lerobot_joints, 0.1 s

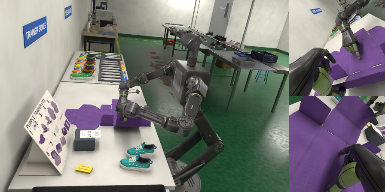R joints 53 30 -66 93 79 -60 -33, 450 -15 10, 1 5 -100, 11 99 5, 80, tips 14 -21 117, 15 105 124, 6 43 74, -10 40 66, -22 39 59. L joints 42 55 -39 93 114 -63 -59, 481 195 125, 10 -39 -92, -23 89 -40, 44, tips 13 -5 118, 15 -85 116, 6 -43 74, -10 -41 66, -21 -39 60. Torso joints 394. Base. Camera 637 1528 839, -19 -90 -39, -98 15 12
{"right_j1.pos": 52.9, "right_j2.pos": 30.0, "right_j3.pos": -66.2, "right_j4.pos": 93.1, "right_j5.pos": 79.0, "right_j6.pos": -59.6, "right_j7.pos": -33.5, "right_grip.pos": 84, "right_thumb_x.pos": 14.2, "right_thumb_y.pos": -21.2, "right_thumb_z.pos": 116.9, "right_index_x.pos": 15.1, "right_index_y.pos": 104.8, "right_index_z.pos": 123.9, "right_middle_x.pos": 6.1, "right_middle_y.pos": 43.2, "right_middle_z.pos": 74.3, "right_ring_x.pos": -10.0, "right_ring_y.pos": 40.0, "right_ring_z.pos": 66.1, "right_little_x.pos": -21.6, "right_little_y.pos": 38.6, "right_little_z.pos": 59.4, "left_j1.pos": 42.5, "left_j2.pos": 54.6, "left_j3.pos": -39.0, "left_j4.pos": 93.3, "left_j5.pos": 114.3, "left_j6.pos": -62.9, "left_j7.pos": -59.0, "left_grip.pos": 46, "left_thumb_x.pos": 12.9, "left_thumb_y.pos": -4.7, "left_thumb_z.pos": 117.6, "left_index_x.pos": 14.8, "left_index_y.pos": -84.6, "left_index_z.pos": 116.5, "left_middle_x.pos": 6.1, "left_middle_y.pos": -43.5, "left_middle_z.pos": 74.4, "left_ring_x.pos": -9.7, "left_ring_y.pos": -40.7, "left_ring_z.pos": 66.1, "left_little_x.pos": -21.5, "left_little_y.pos": -39.2, "left_little_z.pos": 59.5, "t1.pos": 394.4, "forward.pos": 0.0, "left.pos": 0.0, "turn_left.pos": 0.0}

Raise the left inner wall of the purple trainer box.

{"right_j1.pos": 52.3, "right_j2.pos": 29.4, "right_j3.pos": -67.5, "right_j4.pos": 91.5, "right_j5.pos": 77.9, "right_j6.pos": -59.8, "right_j7.pos": -33.7, "right_grip.pos": 68, "right_thumb_x.pos": 14.8, "right_thumb_y.pos": -15.1, "right_thumb_z.pos": 119.9, "right_index_x.pos": 16.8, "right_index_y.pos": 90.9, "right_index_z.pos": 126.9, "right_middle_x.pos": 6.1, "right_middle_y.pos": 43.2, "right_middle_z.pos": 74.2, "right_ring_x.pos": -9.9, "right_ring_y.pos": 39.7, "right_ring_z.pos": 66.2, "right_little_x.pos": -21.4, "right_little_y.pos": 38.5, "right_little_z.pos": 59.4, "left_j1.pos": 46.2, "left_j2.pos": 53.0, "left_j3.pos": -41.0, "left_j4.pos": 96.3, "left_j5.pos": 111.6, "left_j6.pos": -61.5, "left_j7.pos": -52.4, "left_grip.pos": 41, "left_thumb_x.pos": 14.9, "left_thumb_y.pos": -9.7, "left_thumb_z.pos": 116.6, "left_index_x.pos": 14.9, "left_index_y.pos": -84.6, "left_index_z.pos": 116.9, "left_middle_x.pos": 6.1, "left_middle_y.pos": -43.5, "left_middle_z.pos": 74.5, "left_ring_x.pos": -9.8, "left_ring_y.pos": -40.7, "left_ring_z.pos": 66.2, "left_little_x.pos": -21.4, "left_little_y.pos": -39.5, "left_little_z.pos": 58.9, "t1.pos": 393.7, "forward.pos": 0.0, "left.pos": -0.1, "turn_left.pos": 0.0}
